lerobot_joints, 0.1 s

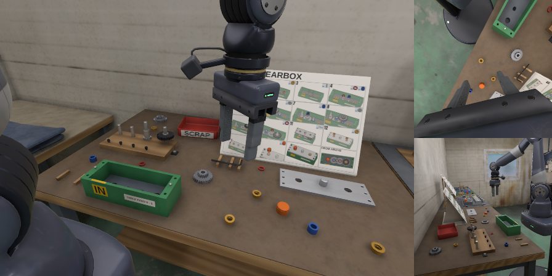R joints 43 14 101 0 64 0, 317 -238 203, 0 0 -100, 69 73 0, 64. Torso joints 542. Base. Camera -19 -273 394, 85 24 -48, 28 -96 2
{"j1.pos": 42.9, "j2.pos": 13.9, "j3.pos": 101.5, "j4.pos": 0.2, "j5.pos": 64.4, "j6.pos": 0.4, "grip.pos": 58, "t1.pos": 541.6, "forward.pos": 0.0, "left.pos": 0.0, "turn_left.pos": 0.0}

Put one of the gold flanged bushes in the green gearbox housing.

{"j1.pos": 43.2, "j2.pos": 17.7, "j3.pos": 105.0, "j4.pos": 0.2, "j5.pos": 57.3, "j6.pos": 16.5, "grip.pos": 39, "t1.pos": 541.6, "forward.pos": 0.3, "left.pos": 0.1, "turn_left.pos": 0.0}
